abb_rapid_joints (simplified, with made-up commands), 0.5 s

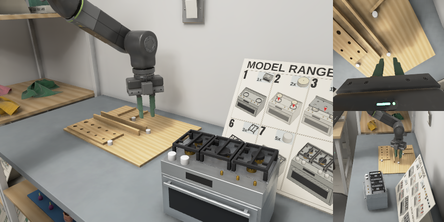R joints 11 57 65 0 58 -58, 652 -180 80, 0 0 -100, 73 -69 0, 26. Torso joints 482. Base. Camera 5 -650 393, 80 49 -36, 51 -86 -4
MoveAbsJ [10.9,57.2,64.6,0.0,58.2,-57.5], v10, fine, tool0;
g_MoveTo 26.0;
Set_torso [481.6];
Set_base [0.0,0.0,0.0];

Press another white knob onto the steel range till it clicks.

MoveAbsJ [10.8,59.1,64.8,0.2,55.8,-57.4], v50, fine, tool0;
Set_base [-0.1,0.0,0.0];
